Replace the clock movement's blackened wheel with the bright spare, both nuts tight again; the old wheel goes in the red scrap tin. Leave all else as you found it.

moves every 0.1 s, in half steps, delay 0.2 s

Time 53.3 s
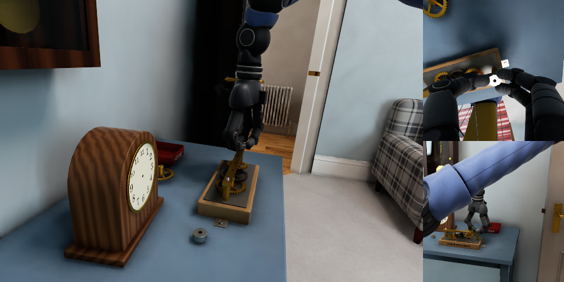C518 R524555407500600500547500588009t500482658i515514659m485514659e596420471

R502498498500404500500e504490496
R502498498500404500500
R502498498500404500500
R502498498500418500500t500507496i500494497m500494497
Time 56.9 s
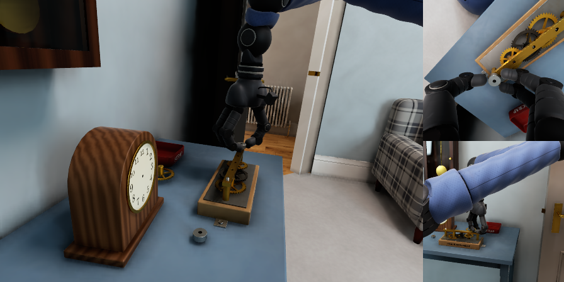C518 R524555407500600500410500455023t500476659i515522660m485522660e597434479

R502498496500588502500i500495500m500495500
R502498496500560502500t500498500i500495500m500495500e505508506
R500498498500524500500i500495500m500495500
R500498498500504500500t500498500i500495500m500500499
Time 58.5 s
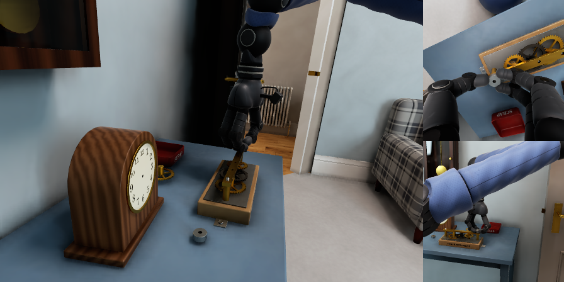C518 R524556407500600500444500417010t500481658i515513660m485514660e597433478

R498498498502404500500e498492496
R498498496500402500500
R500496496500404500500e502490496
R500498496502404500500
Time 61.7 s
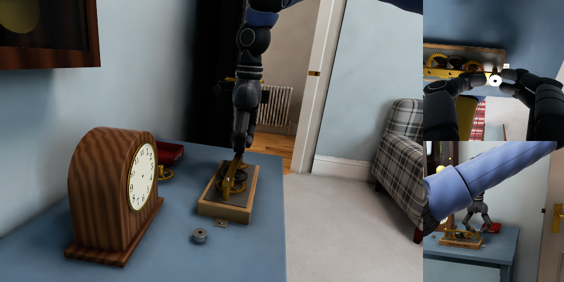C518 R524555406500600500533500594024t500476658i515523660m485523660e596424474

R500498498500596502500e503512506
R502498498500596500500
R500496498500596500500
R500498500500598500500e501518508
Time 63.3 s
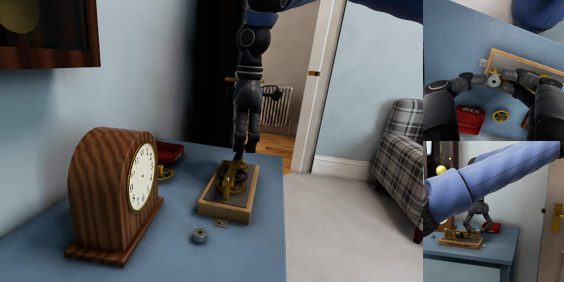C518 R524555407500600500491500400023t500476658i515522660m485522660e597432478

R502496496500592500500e503512508
R502498496500592500500
R502498496500592500500e501512506
R502498496500592500500
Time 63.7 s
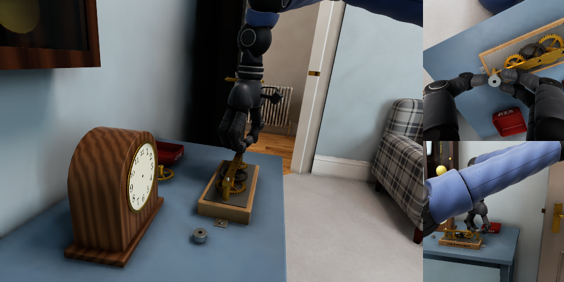C518 R524555407500600500429500430023t500476658i515522660m485522660e597434479

R502496496500592500500t500505500i500495500m500495500e503512506
R502498496500592500500
R502498496500586502500i500495500m500495500e503512506
R500498496500554502500t500503500i500495500m500495500
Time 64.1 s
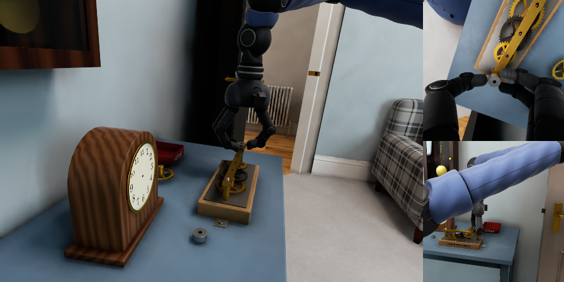C518 R524555407500600500400500492019t500478658i515520660m485520660e596436480

Rt500498500i500495500m500495500
Ri500498500m500501500
Rt500501499i500499499m500499499
R502496498500494500500t500505498i500498498m500498498
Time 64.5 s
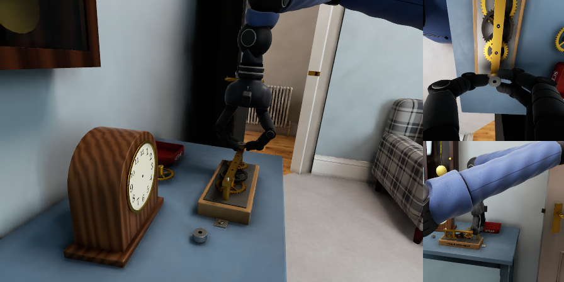C518 R524555407500600500403500525013t500480659i515515661m485516661e596438480

R502496498500462500500i500497498m500496498
R502496498500426500500e504496500
R500496500500410500500t500504498i500496498m500496498
R500496500500408500500t500505498m500495498e504492498
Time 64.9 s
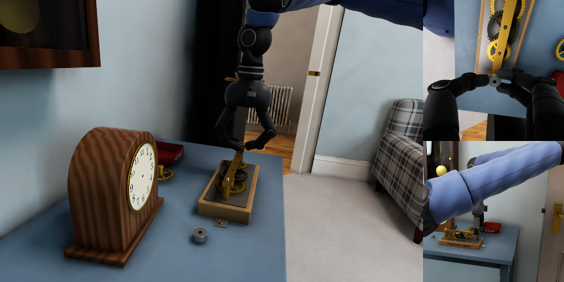C518 R524556407500600500400500505012t500481658i515515660m485516660e597438480

R500496500502408500500i500496498
R500496498502408500500
R500496498500408500500t500505497e504494498
R500496498500408500500
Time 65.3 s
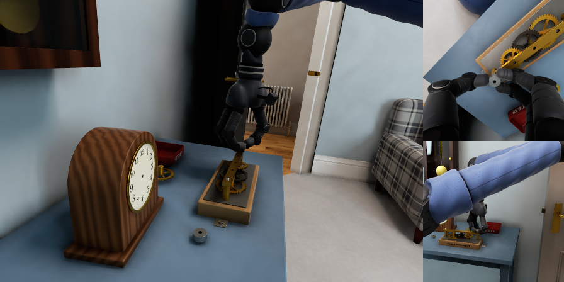C518 R524556407500600500421500439011t500481658i515514659m485515660e597435479

R500496498502408500500e500492496
R498496498502406498500
R498496496502404498500e500490498
R498496496500404500500
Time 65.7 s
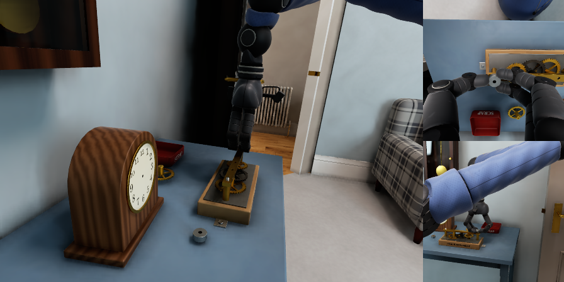C518 R524555408500600500479500402011t500481658i515514659m485515660e597433479

R498496496500404500500e502492498
R500496496500402500500
R499496494502404500500e500490496
R499496494502402500500
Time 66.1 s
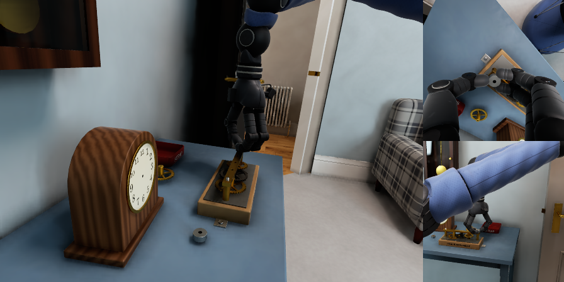C518 R524555408500600500550500413011t500481658i515514659m485515660e597431477

R499496494500404500500e499490494
R499496494500404500500
R499496494502404500500e497490494
R501496494502404500500
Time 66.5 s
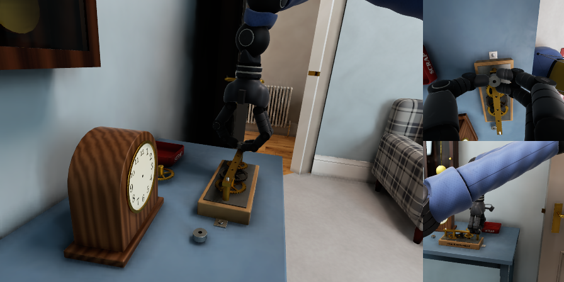C518 R523555407500600500595500469011t500481658i515514659m485515660e596428476

R501496494500404500500e502490496
R501496494500404500500
R501496494500402500500e501490494
R503496494500402500500
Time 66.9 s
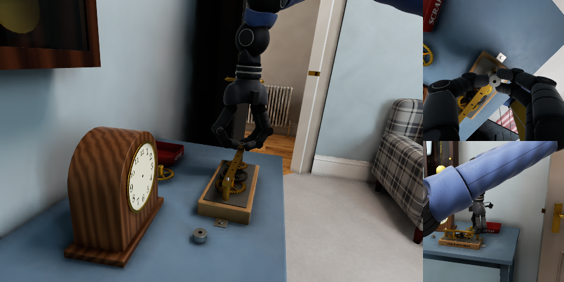C518 R523555407500600500591500540011t500481658i515514660m485515660e596425475

R503496494502404500500
R504496496502404500500e500488496
R504496496500404500500
R504496496500404500500e504490496
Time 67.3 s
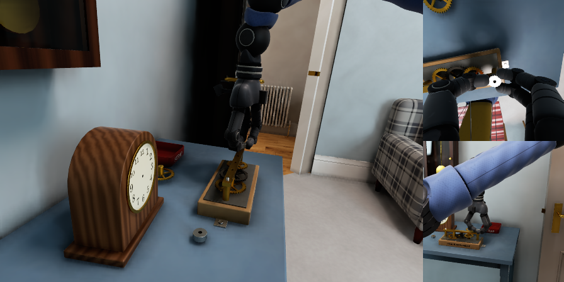C518 R523555407500600500541500591011t500482658i515514660m485515660e596423473

R504496498500404500500
R504496496500404500500e504490496
R504496498500408500500t500504498i500497499m500496498
R504496498502434500500t500502499i500499499m500498499
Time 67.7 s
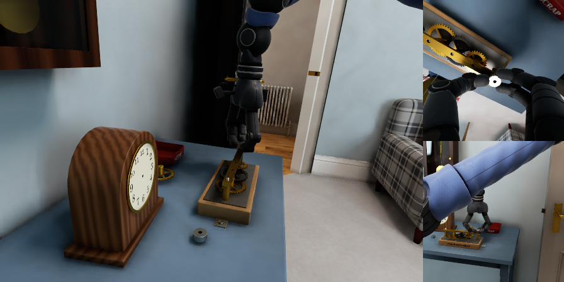C518 R524555407500600500469500595011t500482658i515514660m485515660e596420472

R502496498t500499500i500501500m500501500
R500496498500528500500t500498500i500502500m500502500
R500496496500574500500t500497500i500503500m500503500e503510510
R500498498500594500500t500496500i500504500m500503500
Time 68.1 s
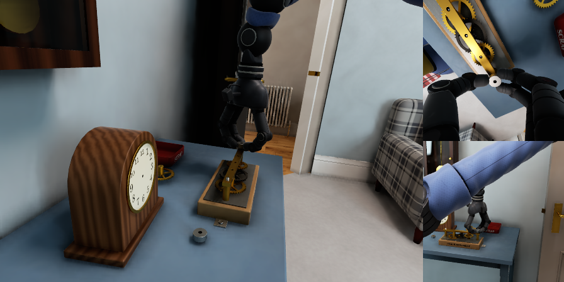C518 R524555407500600500438500578013t500481658i515516660m485517660e596418470

R500498498500598500500t500495500i500506500m500504499e501516510
R500498498500596502500t500498500i500506500
R500496496500596502500i500503500m500502500e503516510
R500498498500598500500
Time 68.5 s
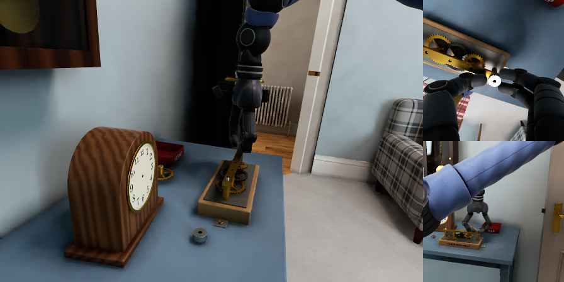C518 R524555407500600500502500600022t500476658i515520660m485521660e596420472

R500498498500596500500e501516510
R500498498500596500500
R500498498500598500500e501514510
R500498500500596500500
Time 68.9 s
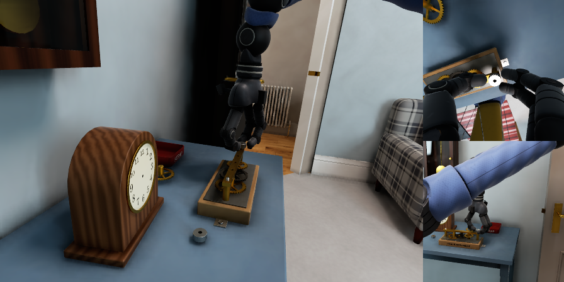C518 R524555407500600500568500573024t500476658i515523660m485522660e596423473

R500496500500596502500e505514510
R500496500500598502500
R502496498500598500500
R502498498500596500500e501516508
